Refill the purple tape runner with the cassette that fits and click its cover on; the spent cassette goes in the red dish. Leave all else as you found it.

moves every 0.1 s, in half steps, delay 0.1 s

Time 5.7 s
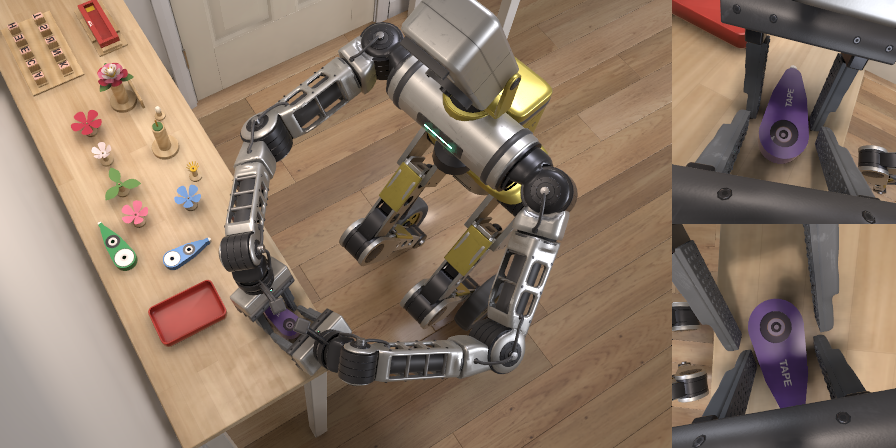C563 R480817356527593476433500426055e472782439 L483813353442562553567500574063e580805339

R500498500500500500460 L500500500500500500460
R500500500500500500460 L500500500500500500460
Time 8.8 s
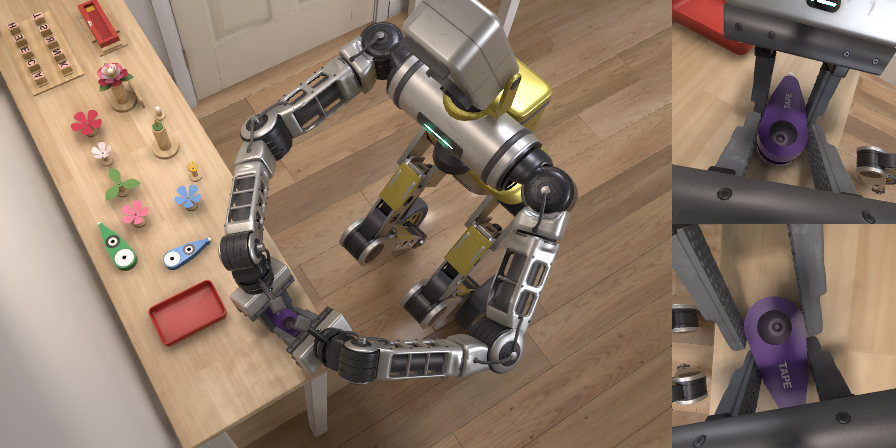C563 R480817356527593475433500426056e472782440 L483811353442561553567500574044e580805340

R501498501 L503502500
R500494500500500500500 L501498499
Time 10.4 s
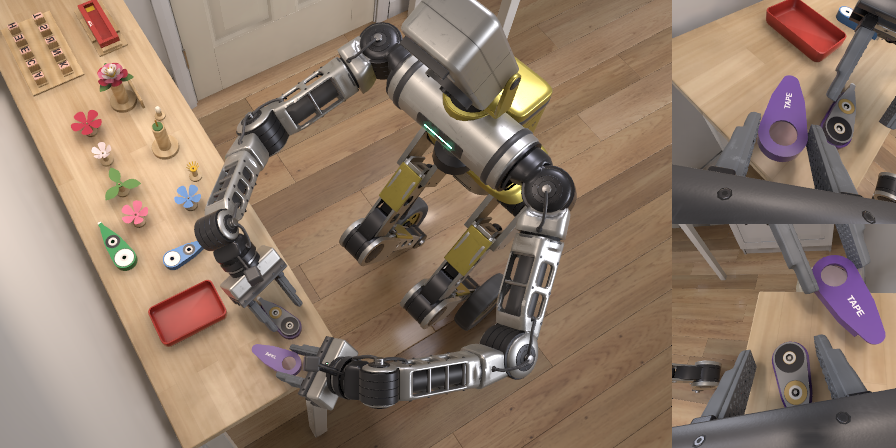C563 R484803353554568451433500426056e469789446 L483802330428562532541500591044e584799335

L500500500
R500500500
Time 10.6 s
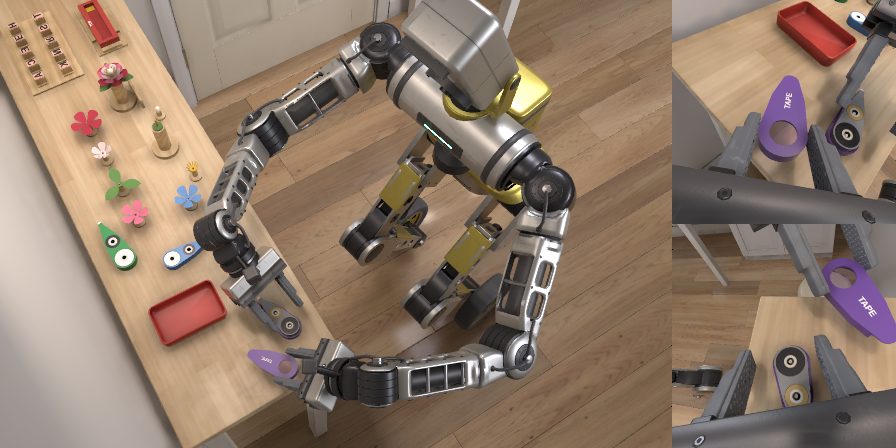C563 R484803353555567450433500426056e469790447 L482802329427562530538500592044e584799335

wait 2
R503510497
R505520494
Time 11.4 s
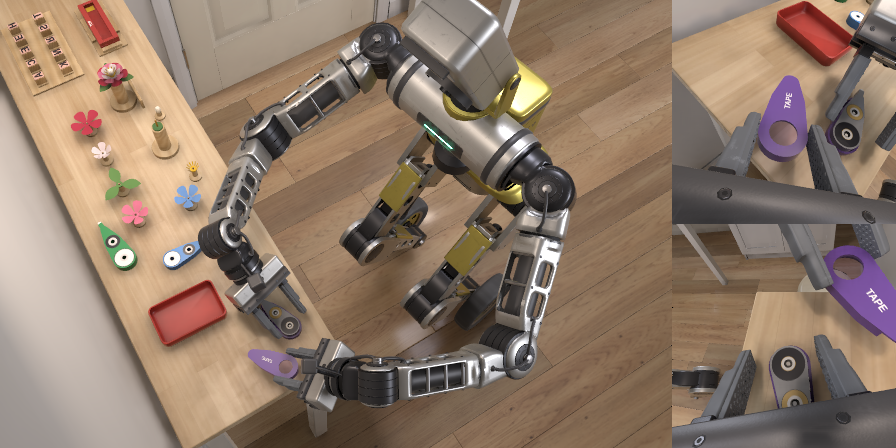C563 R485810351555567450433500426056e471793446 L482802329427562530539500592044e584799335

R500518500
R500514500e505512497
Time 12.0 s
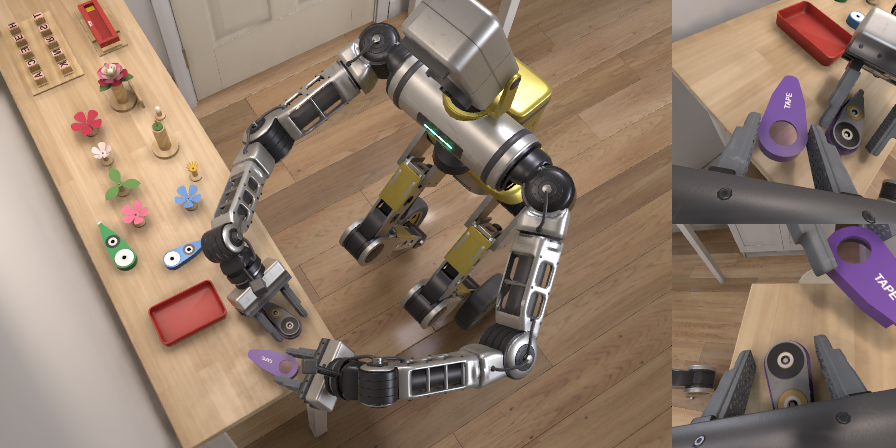C563 R485813351555567450433499426056e471795446 L482802329427562530539500592044e584799335

hold
hold
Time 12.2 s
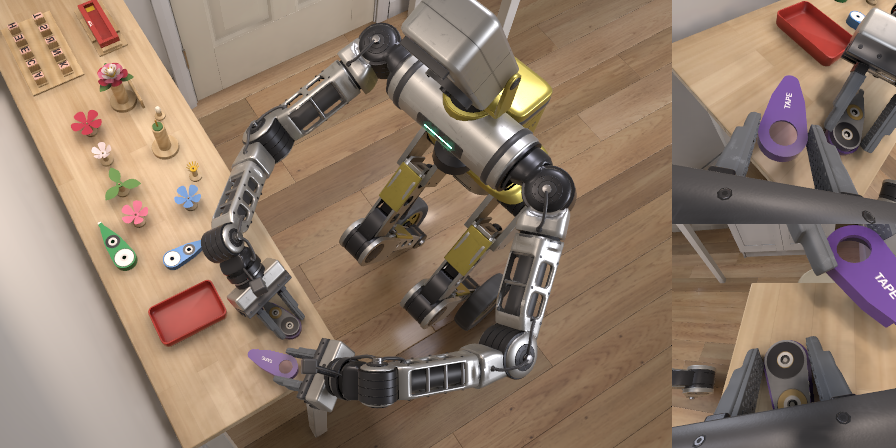C563 R485813351555567450433499426037e471795446 L482802329427562530539500592044e584799335

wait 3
R500494500
R500486500
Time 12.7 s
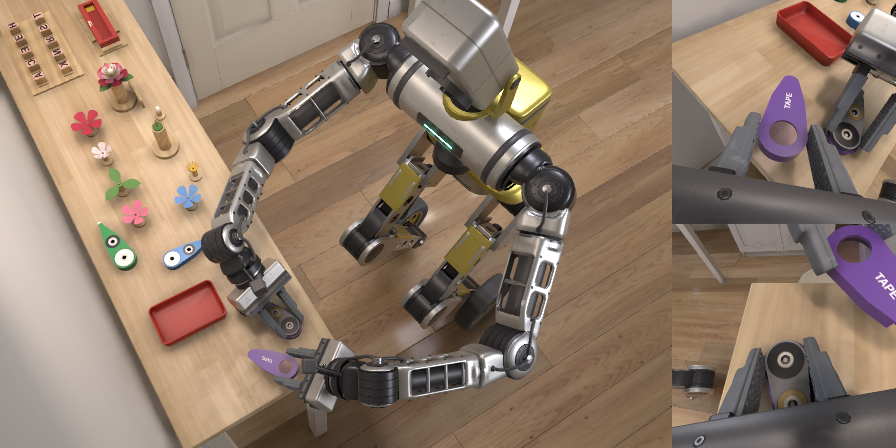C563 R485813351555567450433499426037e471795446 L482802329427562530539500592044e584799335

R500478500
R500472500
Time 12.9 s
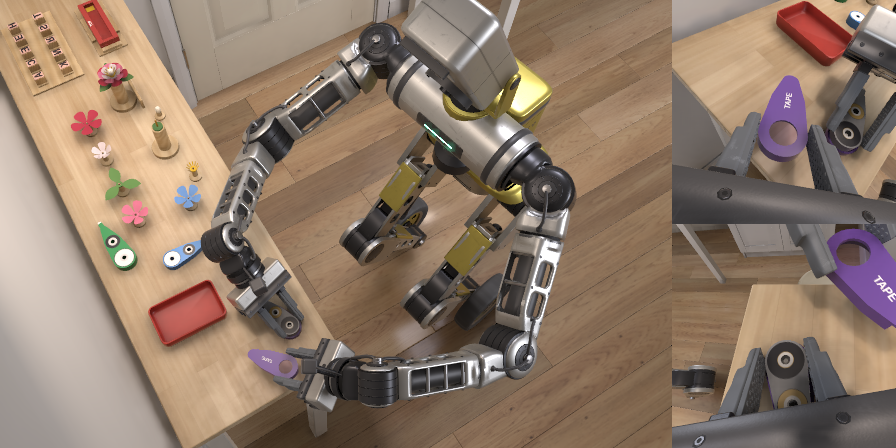C563 R485812351555567450433499426037e471795446 L482802329427562530539500592044e584799335

R494464500500504500500
R487462499500512500500
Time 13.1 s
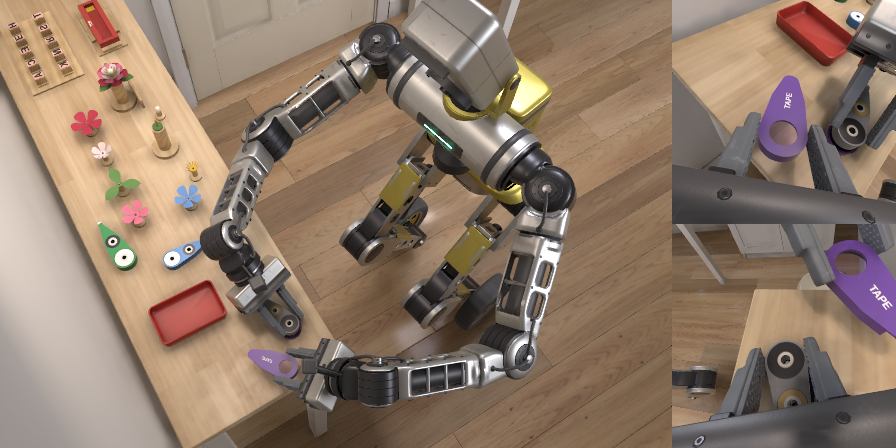C563 R485808351555567450432499426037e471792446 L482802329427562530539500592044e584799335

R467466498500532500500
R450474496500548500500
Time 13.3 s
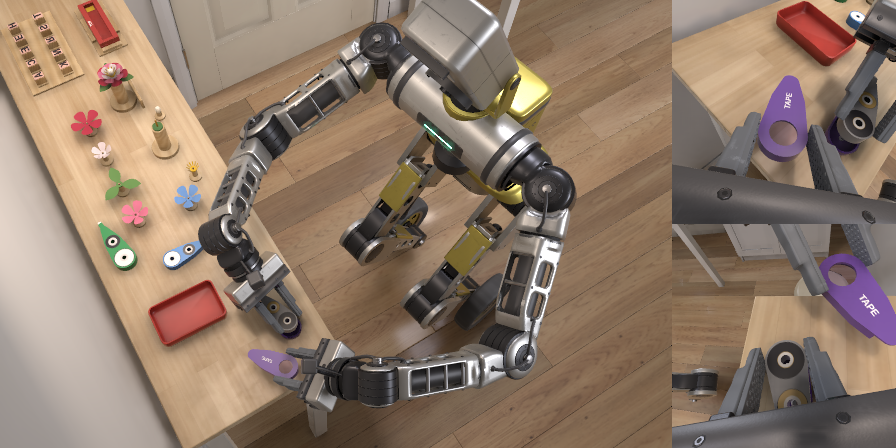C563 R484805351553567448430499429037e470791446 L482802329427562530539500592044e584799335

R438482498500558500500
R433488500500564500500
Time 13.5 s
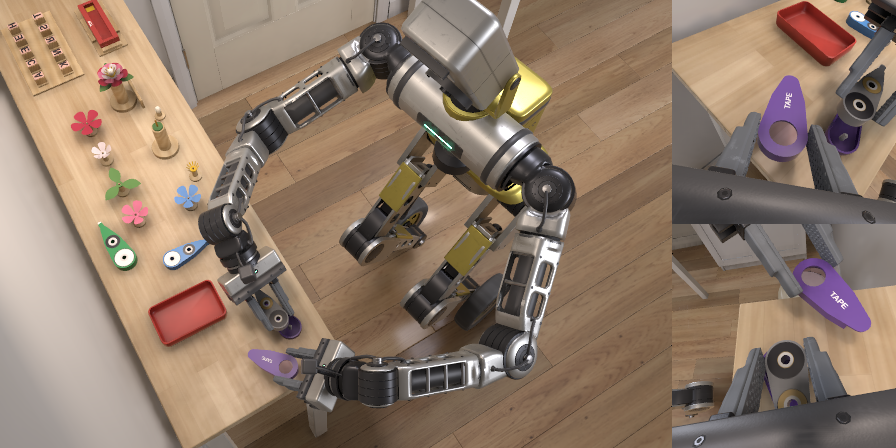C563 R479802351543567439418499442037e468791450 L482802330427562530539500592044e584799335

R432492501500566500500
R431494500500566500500
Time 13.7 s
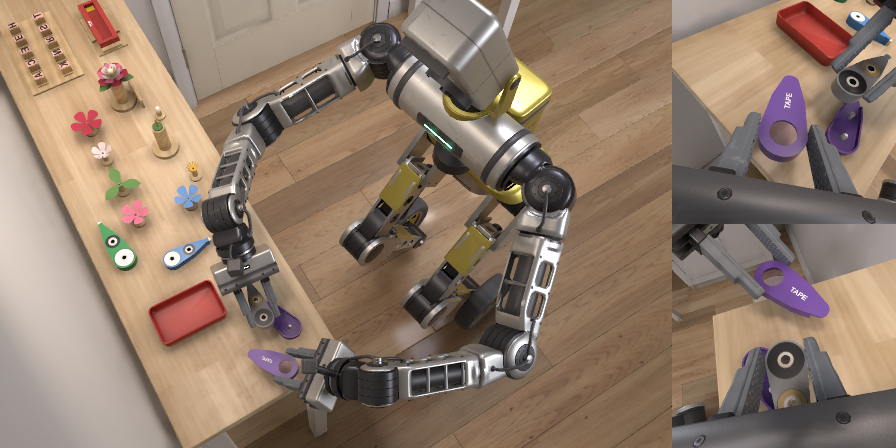C563 R470800350523567430405499469037e465791456 L482802330427562530539500592044e584799335

R429496501500568500500e495500512
R429498504500568500500
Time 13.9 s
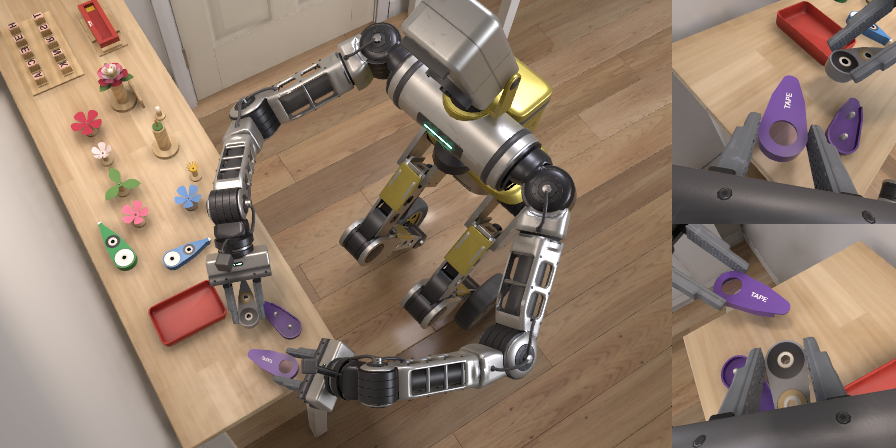C563 R464800350510567427401499486037e464790457 L482802330427562530539500592044e584799335

R430500507500566500500
R428498509500566500500
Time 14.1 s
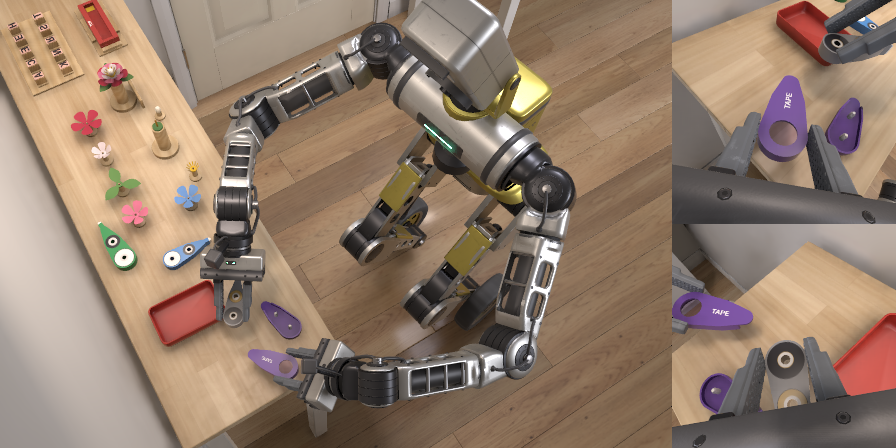C563 R455800351487567427402499517037e464790457 L482802329427562530539500592044e584799335

R430504510500568500500
R431504511500568500500
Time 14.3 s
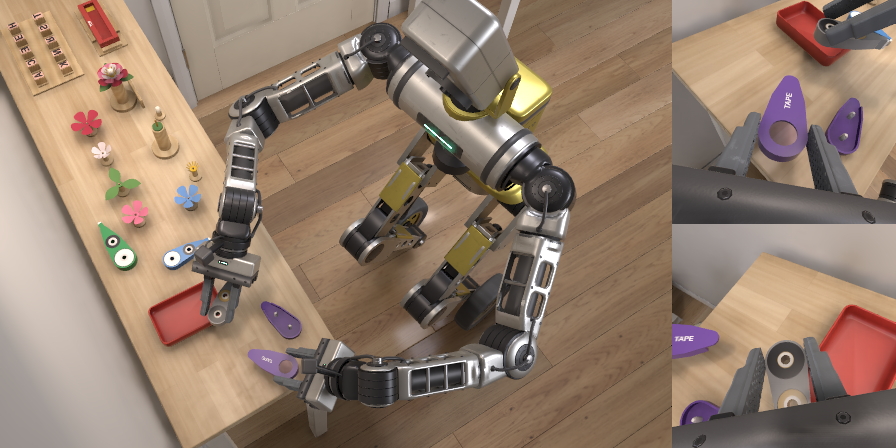C563 R447800352469567433409499541037e465789455 L482802330427562530539500592044e584799335

R433506513500566500500
R436508512500564500500e515480459
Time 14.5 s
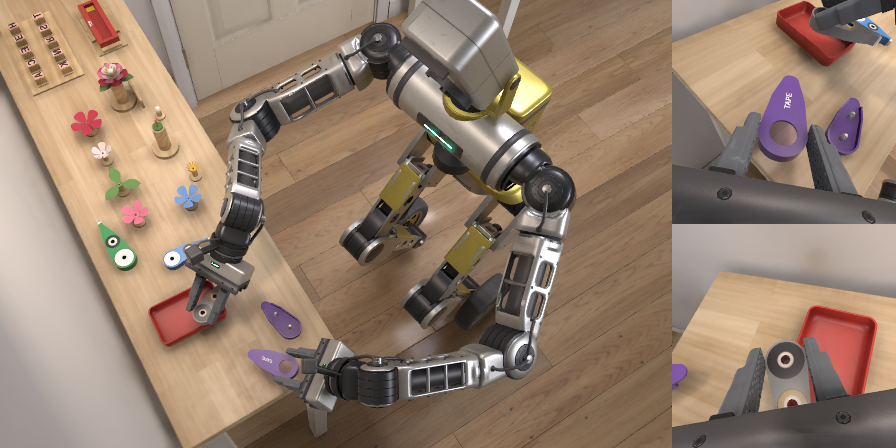C563 R441800353457567440418499557037e465789454 L482802329427562530539500592044e584799335

R447510512500556500500e511468464
R458506511499544501500e505460470
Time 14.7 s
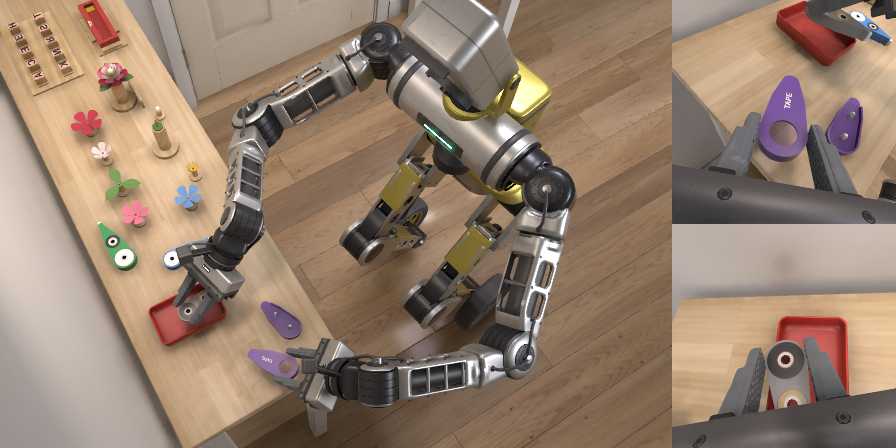C563 R434801354444567451434500575037e467787449 L482802329427562530539500592044e584799335

R475502507499526501500e503474484
Re501488493
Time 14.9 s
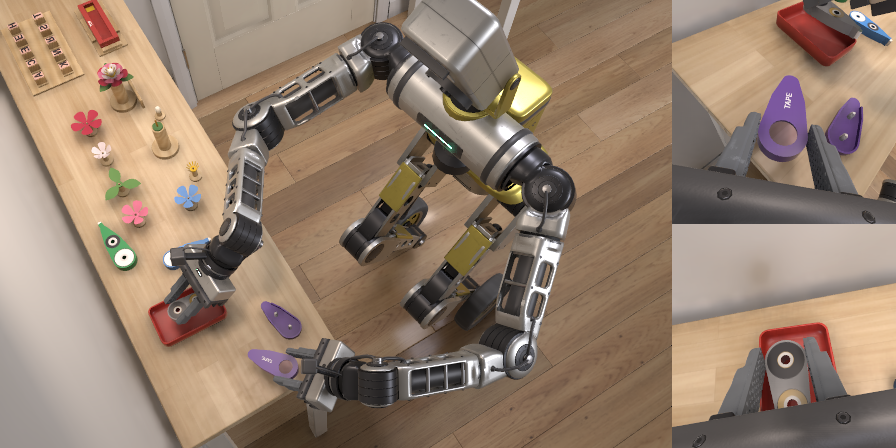C563 R430802355436567462448499585037e468783446 L482802329427562530539500592044e584799335

hold
hold
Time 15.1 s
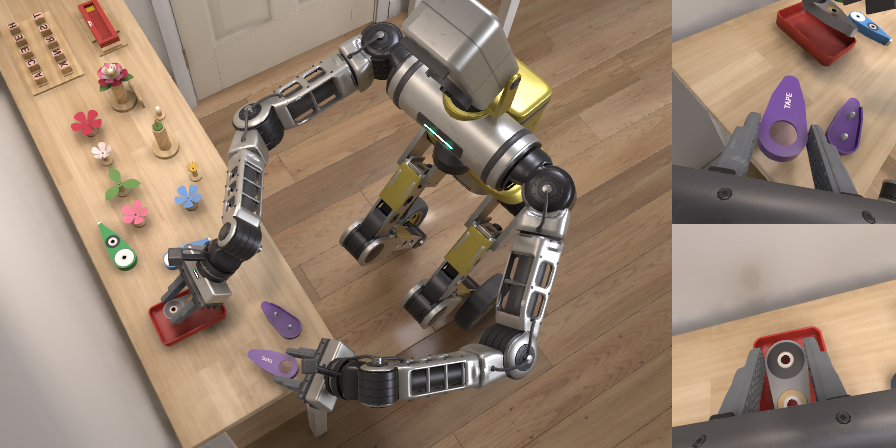C563 R429802356435567464451500587037e468781446 L482802329427562530539500592044e584799335

R493508496501500499500
R484518494e502496494
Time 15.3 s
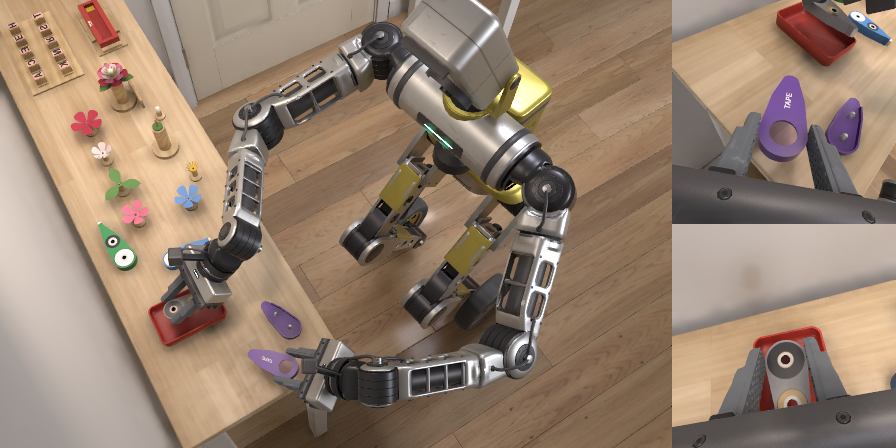C563 R428802355435567464451500587037e468781445 L482802330427562530539500592044e584799335

R484526491e501494496
R490530494e501502499
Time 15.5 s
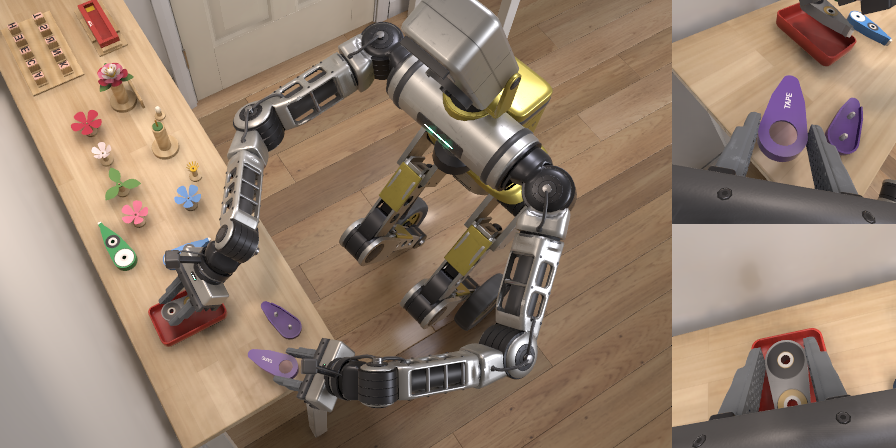C563 R426804355435567465452499588037e468781445 L482802329427562530539500592044e584799335

R494530498e501510501
R499530499e501512501
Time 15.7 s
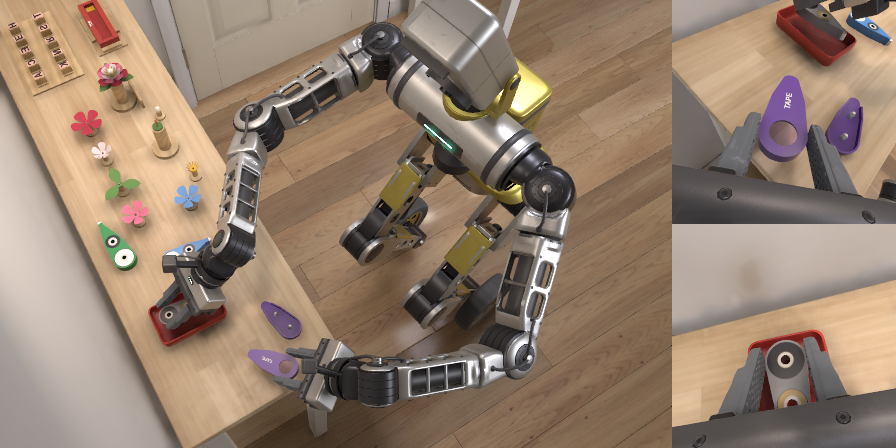C563 R425808354435567464451499587037e468782445 L482802329427562530539500592044e584799335

R500526500e500508503
R500518500e499502504
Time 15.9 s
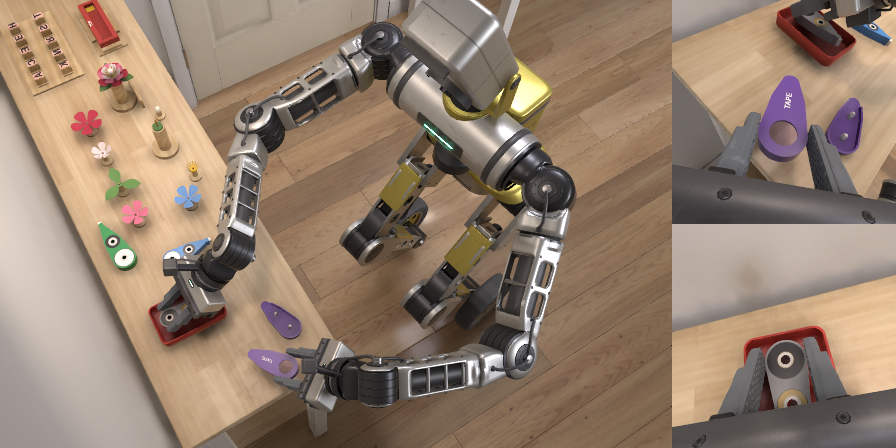C563 R425810354435567465452499587037e468782445 L482802329427562530539500592044e584799335

R500510500e497494503
R500506500500500500510e497492503
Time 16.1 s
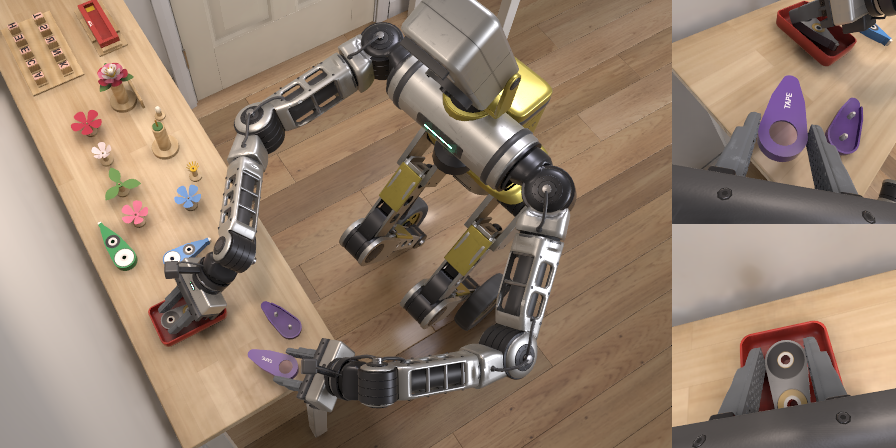C563 R425813354435567464451499587037e468782445 L482802329427562530539500592044e584799335

R500502500501500501509e500496500
Re500496500
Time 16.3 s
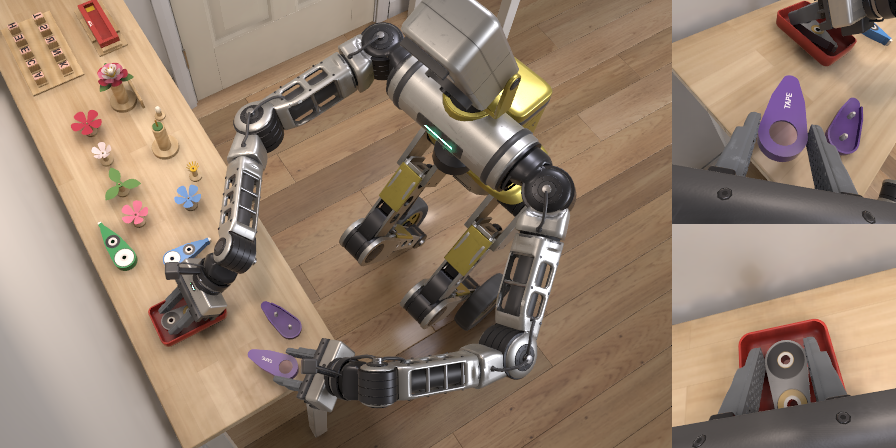C563 R425813354435567464451499587047e468781445 L482802329427562530539500592044e584799335

hold
hold
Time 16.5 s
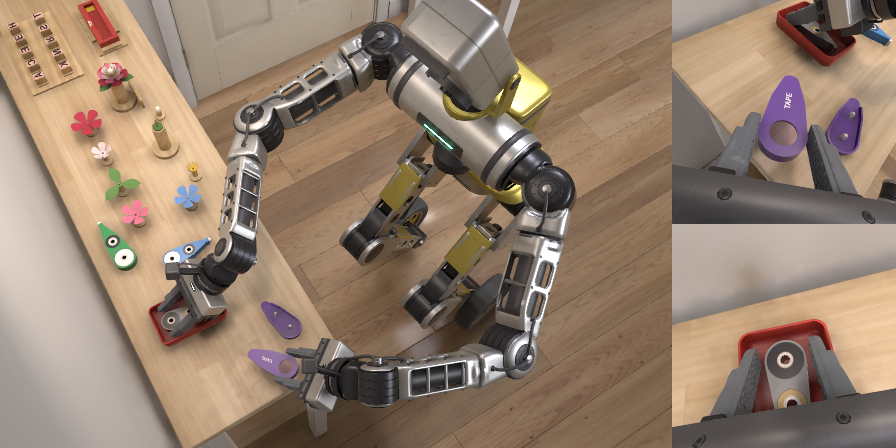C563 R425813354435567465451499587046e468781445 L482802329427562530539500592044e584799335

hold
R500494500
R500486500
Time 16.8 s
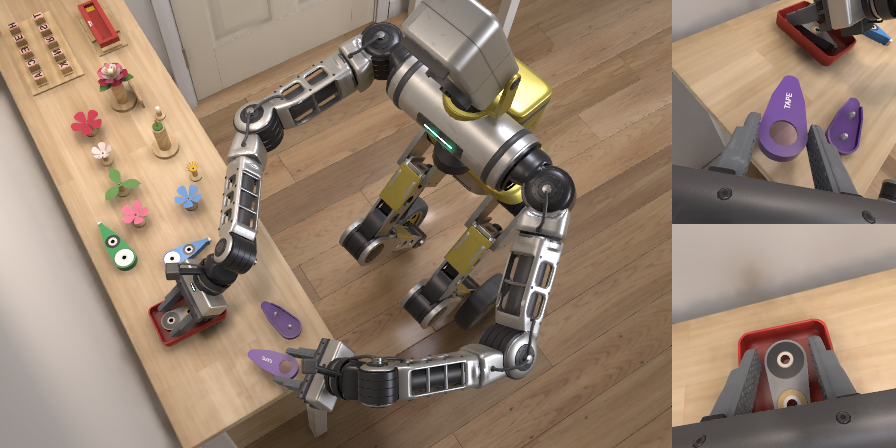C563 R425813354435567465451499587046e468781445 L482802329427562530539500592044e584799335

R500474500
R500468503499500499504
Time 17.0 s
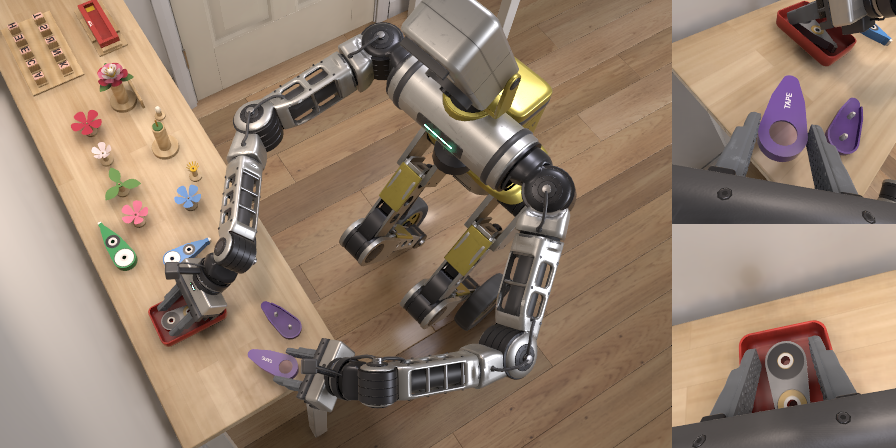C563 R425811354435567465451499587046e468780445 L482802329427562530539500592044e584799335

R499468510
R500470521500498500508
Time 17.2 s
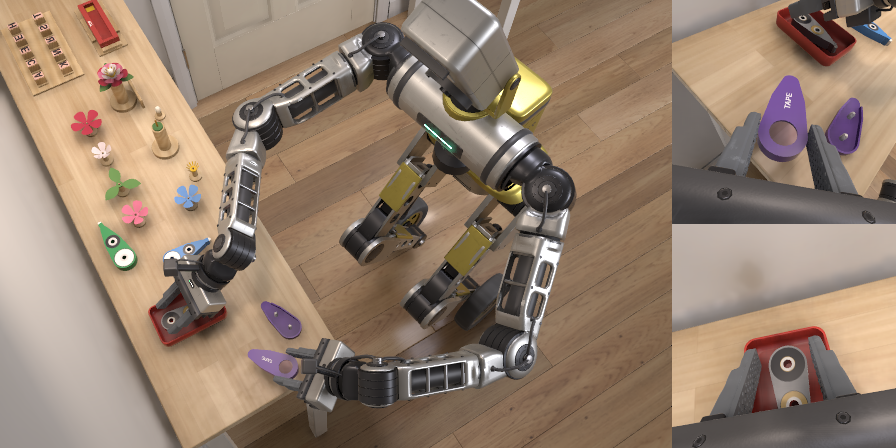C563 R425807354435567464451500587050e467778446 L482802329427562530539500592044e584799335

R500470543
R498474562499498501500
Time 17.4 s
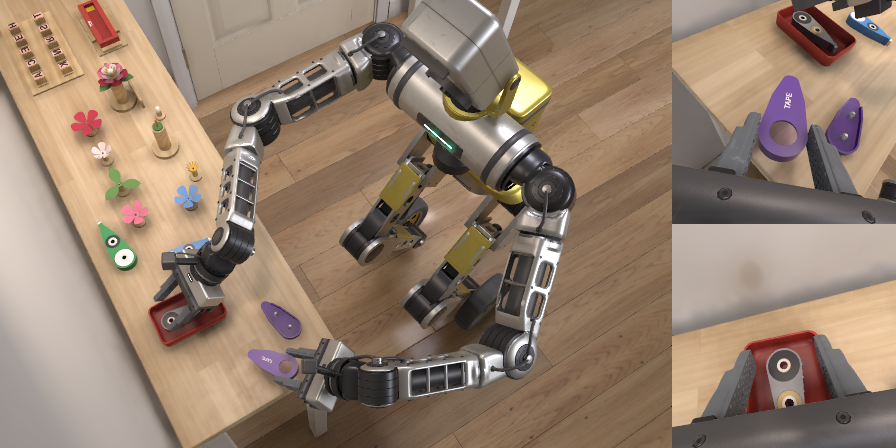C563 R425804357435567464451499587056e465778450 L482802329427562530539500592044e584799335

R498484578497496503500
R498494587499496501500
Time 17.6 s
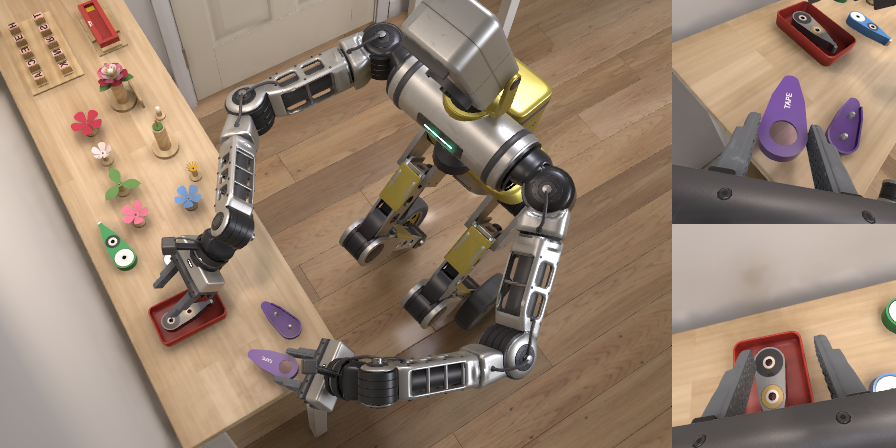C563 R425801365435566463450500587056e461778459 L482802330427562531539500592044e584799335

R497504588499496501500
R498510584499496501500
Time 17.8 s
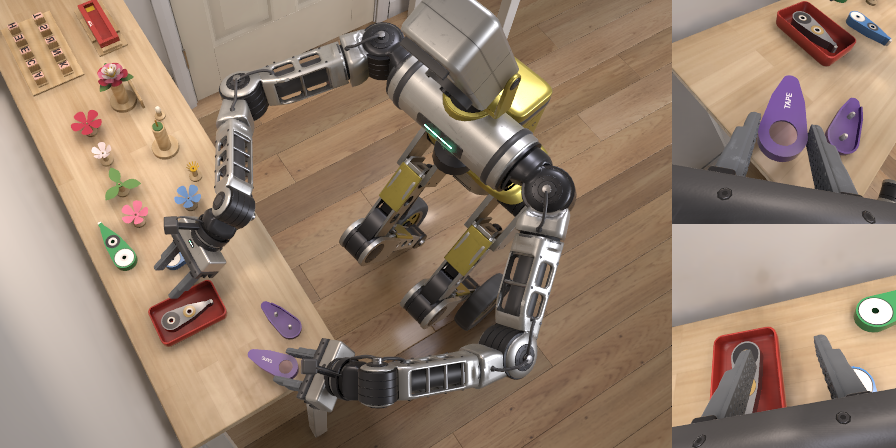C563 R425801372435566462449500586056e459778464 L482802329427562531539500592044e584799335

R499512571499496501500
R500512554
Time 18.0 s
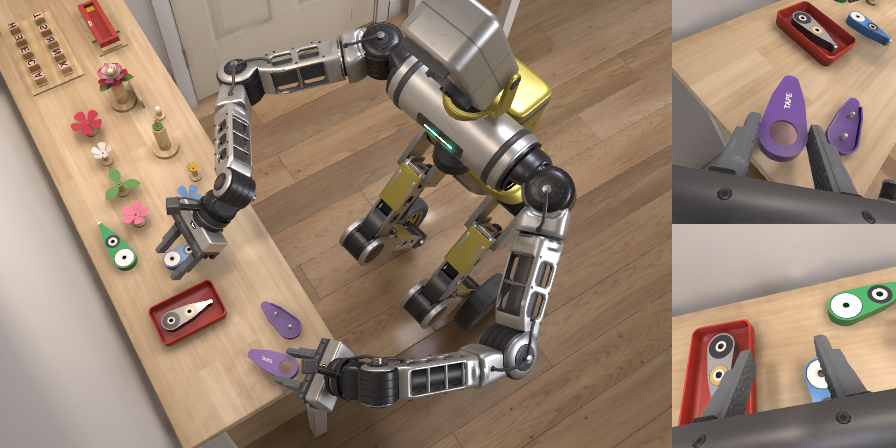C563 R425802383435565460447500585056e457780478 L482802330427562531539500592044e584799335

R500508530
hold
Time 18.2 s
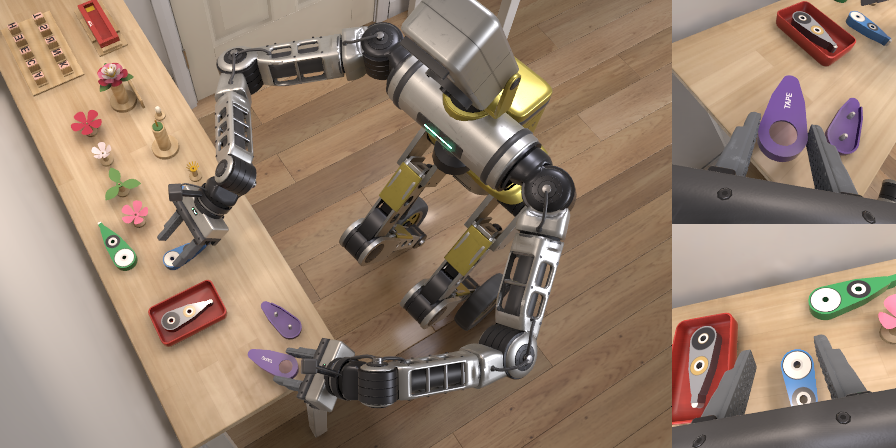C563 R425803388435564459447500585056e457781482 L482802330427562530539500592044e584799335

hold
hold
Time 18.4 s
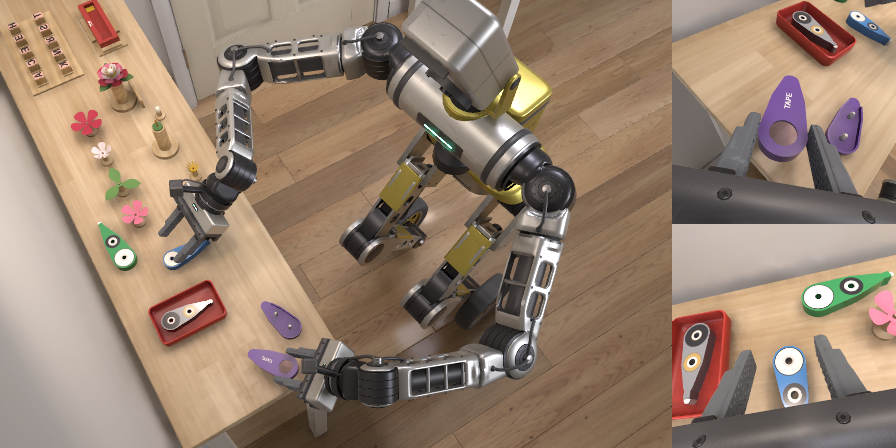C563 R425803389435564459447500585056e457781482 L482802329427562530539500592044e584799335

R497510497500498500500
R493522493
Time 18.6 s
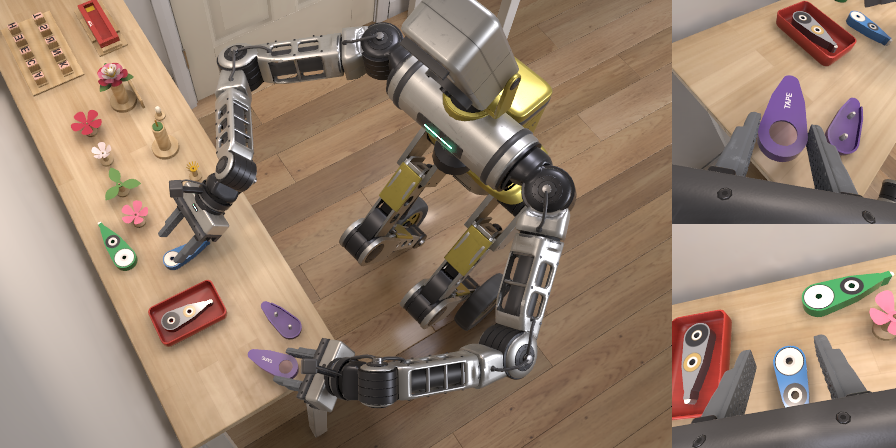C563 R425804388436564459446500584056e457781482 L482802329427562530539500592044e584799335

R490530494
R493530493
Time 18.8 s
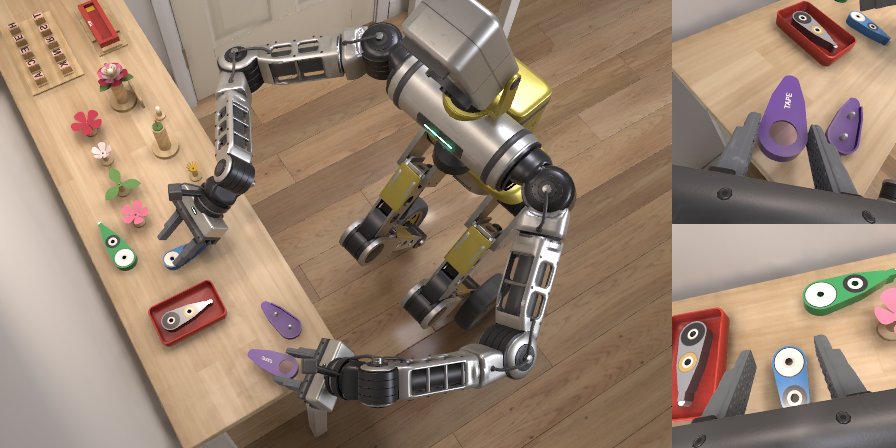C563 R423807388436564459446500584056e457782482 L482802329427562530539500592044e584799335

R496530496
R497528497
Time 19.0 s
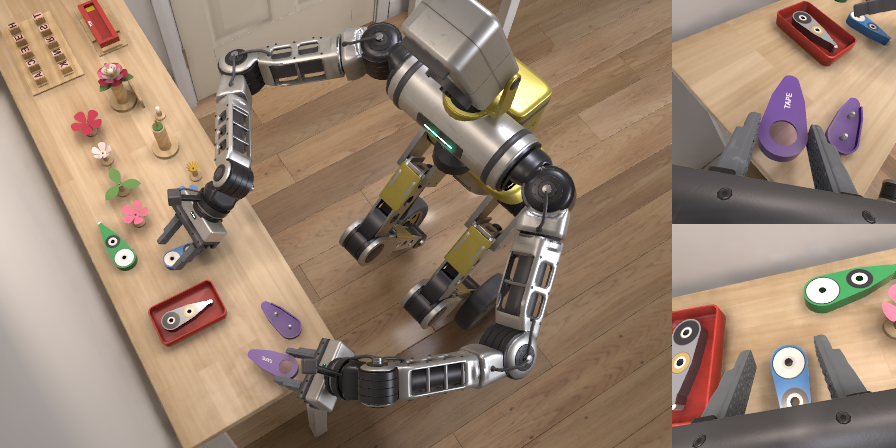C563 R423810387436565459446500584056e457784481 L482802329427562530539500592044e584799335

R499520499
R500514500
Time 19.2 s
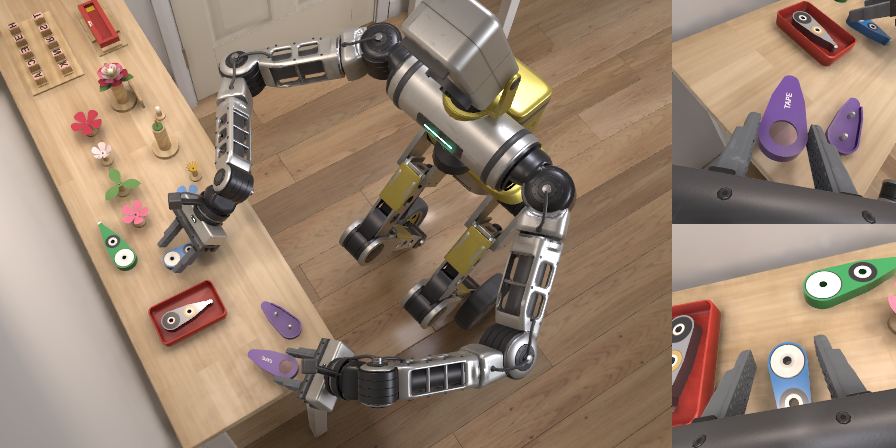C563 R423812387436564459446500584056e458784481 L482802329427562530539500592044e584799335

R500508500
hold
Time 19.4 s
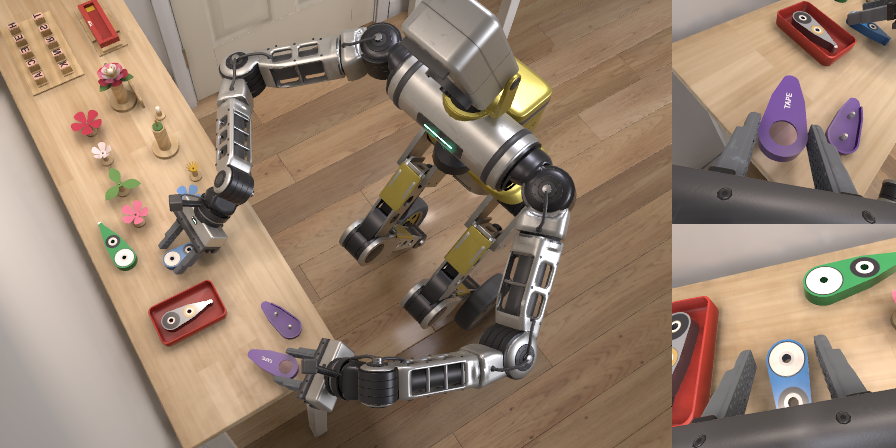C563 R423814387436564459446500584056e458785481 L482802329427562530539500592044e584799335

hold
R500500500499500499475
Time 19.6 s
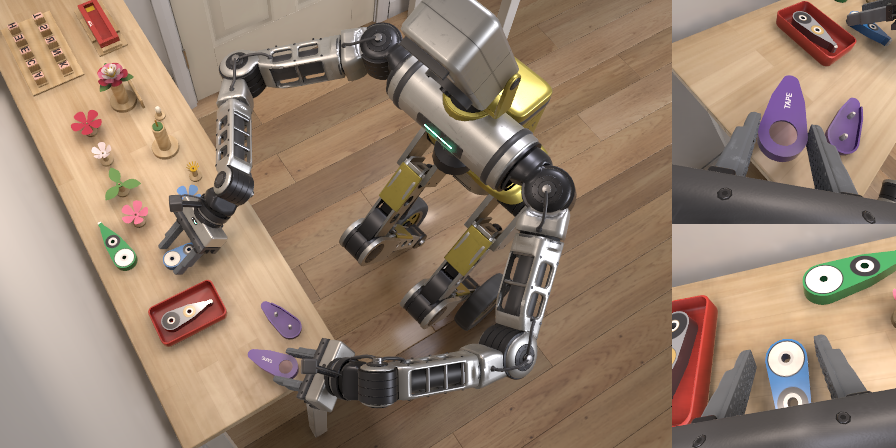C563 R423814387436564459446500584056e458785481 L482802329427562530539500592044e584799335

hold
R500500500500500500500
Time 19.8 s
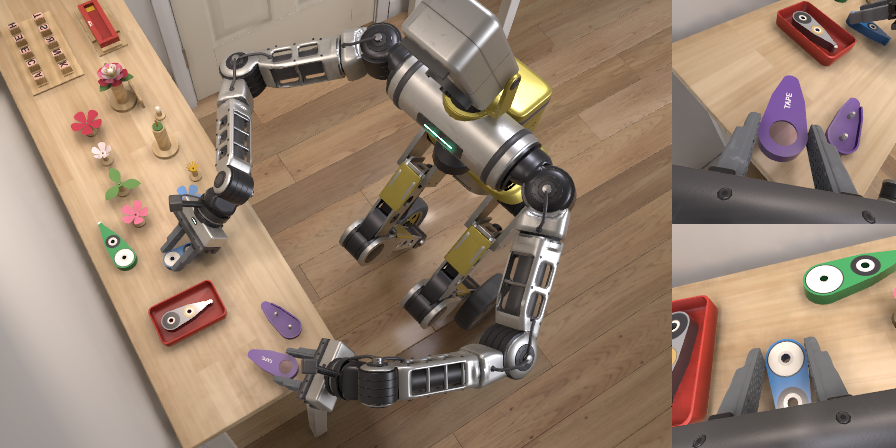C563 R423814387436565458446501584037e458785482 L482802329427562530539500592044e584799335

hold
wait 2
R500494500
